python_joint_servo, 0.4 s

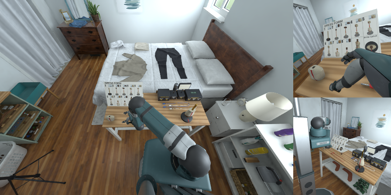R joints -51 83 101 -66 67, 388 457 99, -5 81 -58, 100 6 0, 80, tips 15 -1 124, 21 94 125, 4 94 125. Torso joints 817. Base. Head 7 55. Camera 12 182 1019, 58 7 -81, 12 -99 0
arm.servo_j([-0.882, 1.450, 1.760, -1.155, 1.168])
arm.gripper.move(0.080)
arm.move_thumb(0.015, -0.001, 0.124)
arm.move_index(0.021, 0.094, 0.125)
arm.move_middle(0.004, 0.094, 0.125)
torso.move(0.817)
base.move(0.000, 0.000, 0.000)
head.move(0.122, 0.952)

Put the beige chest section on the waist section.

arm.servo_j([-0.953, 1.526, 1.449, -0.932, 1.176])
arm.move_middle(0.004, 0.095, 0.125)
